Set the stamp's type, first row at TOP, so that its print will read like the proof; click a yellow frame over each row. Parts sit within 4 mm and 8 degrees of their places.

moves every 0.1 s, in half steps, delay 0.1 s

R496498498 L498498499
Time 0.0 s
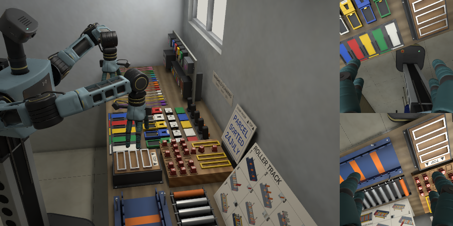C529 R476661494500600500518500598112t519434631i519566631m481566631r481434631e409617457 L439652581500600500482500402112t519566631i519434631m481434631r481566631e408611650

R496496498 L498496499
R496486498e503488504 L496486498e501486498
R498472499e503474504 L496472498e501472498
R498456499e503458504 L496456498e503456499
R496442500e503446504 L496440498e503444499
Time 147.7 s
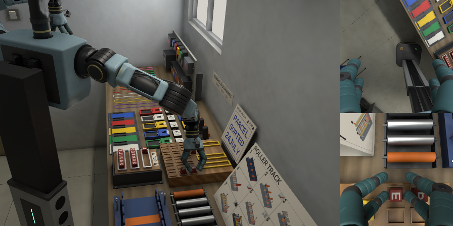C529 R533718517508589455402500481024t519480631i519521631m481520631r481480631e509620486 L375611616500600500591500458112t519566631i519434631m481434631r481566631e300570603

Rt500503499i500495499m500495499r500505499
Rt500513495i500480492m500480492r500520492
R498494499t500520490i500469483m500468482r500532482
R498478499t500518490i500472483r500532481
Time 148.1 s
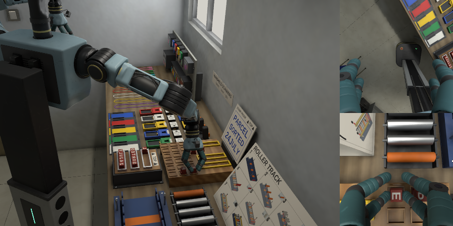C529 R533718517508589455402500481011t519486630i519513630m481516631r481484631e509620486 L375611616500600500591500458112t519566631i519434631m481434631r481566631e300570603

R497460501t500492504i500511505m500500501r500500501
R488446503r500500501
R471442510t500492504i500512505
R439454524
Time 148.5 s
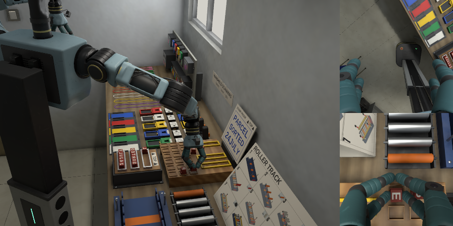C529 R533713518508589455402500481004t519488629i519509628m481517631r481483632e510617485 L375611616500600500591500458112t519566631i519434631m481434631r481566631e300570603

R407470537i500503501r500503499
R377486552m500497499
R363494558
R354498563r500504499
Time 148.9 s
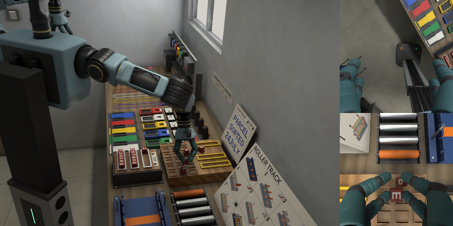C529 R522708522509589455402500481015t519484631i519515631m481517632r481483632e510615485 L375611616500600500591500458112t519566631i519434631m481434631r481566631e300570603

R352498562m500496499
R352498562e480574546
R356498559r500504499
R371502555
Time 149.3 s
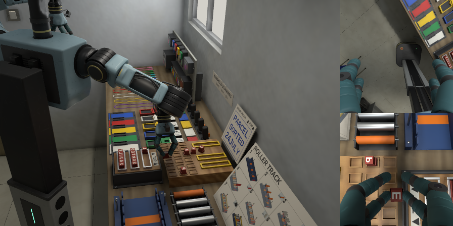C529 R500708532509589455402500481015t519484631i519516631m481517632r481484632e508625489 L375611616500600500591500458112t519566631i519434631m481434631r481566631e300570603

R390508549m500495498r500505498
R420516537
R448522524
R472520511m500495498r500505498
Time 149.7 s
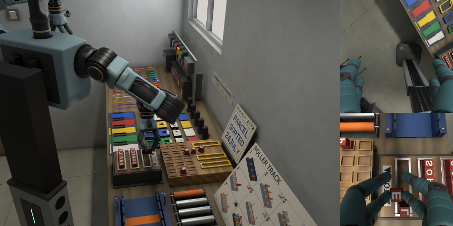C529 R482709540509589455402500481015t519484631i519516631m481516631r481484631e504636497 L375611616500600500591500458112t519566631i519434631m481434631r481566631e300570603

Rm500494498
R496506500r500506498
hold
R498500499
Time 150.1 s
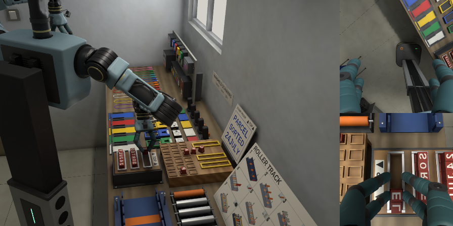C529 R479711542508589455402500481015t519484631i519516631m481516631r481484631e502639499 L375611616500600500591500458112t519566631i519434631m481434631r481566631e300570603

hold
Rm500493498r500507498
R501498503498502508500
R503500508498502519500
R505502509496502522500
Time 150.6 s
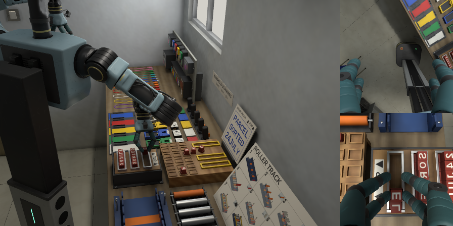C529 R479711542507589455402498482015t519484631i519516631m481516631r481484631e502639499 L375611616500600500591500458112t519566631i519434631m481434631r481566631e300570603

R505504507497502521500
R505506503m500492498r500508498
R506508501
R503510499501500498500
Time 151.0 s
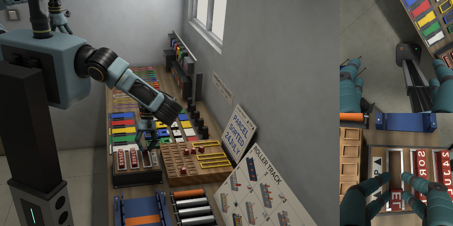C529 R479712543497588453402488483015t519484631i519516631m481516631r481484631e502638500 L375611616500600500591500458112t519566631i519434631m481434631r481566631e300570603

R496510498503500490500
R493512497503500484500m500492497
R490512497504500482500r500508497
R490512497504500482500m500491497
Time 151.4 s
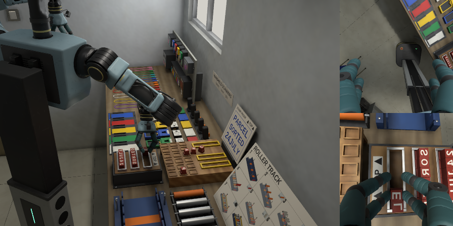C529 R479714543501589454402493483015t519484631i519516631m481516632r481484632e501639500 L375611616500600500591500458112t519566631i519434631m481434631r481566631e300570603

Rr500509497
R496506498
hold
hold
